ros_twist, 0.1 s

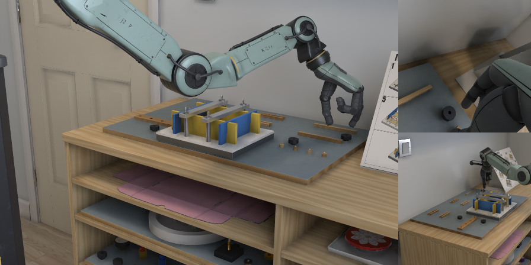R 792 -223 74, -1 0 -100, 55 -83 -1, 23, tips 20 27 149, 20 86 150, 8 52 89, -13 48 79. Base. Camera -442 -1012 495, 64 70 -31, 74 -68 0

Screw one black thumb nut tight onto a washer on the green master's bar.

twist: {linear: {x: 0.005, y: -0.001, z: -0.016}, angular: {x: 0.01, y: 0.00, z: -0.04}}
gripper: {position: 0.022}
thumb: {thumb_x: 0.000, thumb_y: 0.000, thumb_z: 0.000}
index: {index_x: 0.000, index_y: 0.000, index_z: 0.000}
middle: {middle_x: 0.000, middle_y: 0.000, middle_z: 0.000}
ring: {ring_x: 0.000, ring_y: 0.000, ring_z: 0.000}
cmd_vel: {linear: {x: 0.000, y: 0.000}, angular: {z: 0.00}}
